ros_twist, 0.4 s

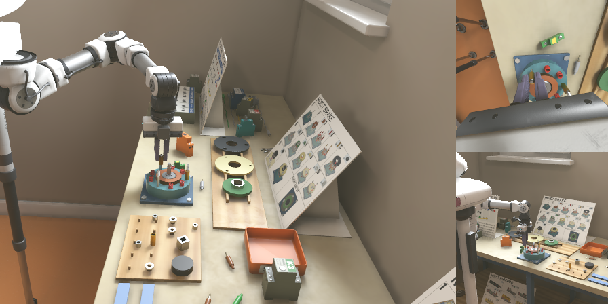R 658 -61 91, 0 0 -100, 99 15 0, 12. Base. Camera 692 -1167 684, 13 88 -45, 99 -9 11

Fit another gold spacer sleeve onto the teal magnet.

twist: {linear: {x: 0.000, y: 0.000, z: -0.042}, angular: {x: 0.00, y: 0.00, z: 0.00}}
gripper: {position: 0.018}
cmd_vel: {linear: {x: 0.000, y: 0.000}, angular: {z: 0.000}}
